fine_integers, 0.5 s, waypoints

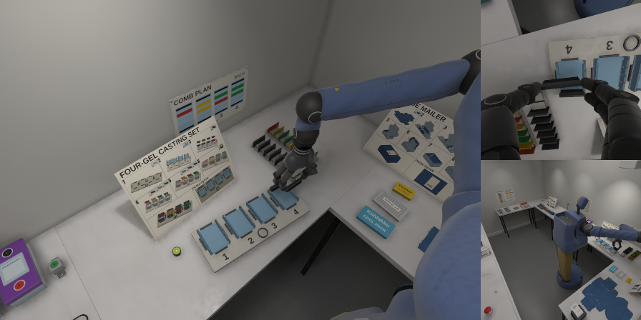R 588 -385 137, -1 -6 -100, 14 99 -7, 75, tips 0 -46 176, 15 45 178, -15 57 178. Base. Camera 196 169 1001, 51 -38 -77, -55 -83 5
58800,-38510,13690,-2171,-31304,1022,7468,0,-4608,17624,1517,4488,17841,-1517,5733,17801,0,0,0

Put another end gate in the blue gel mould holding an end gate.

56320,-36145,9681,-2435,-31144,1106,6010,0,-3480,17460,1517,3158,17687,-1517,5772,17800,-10,-3,-2
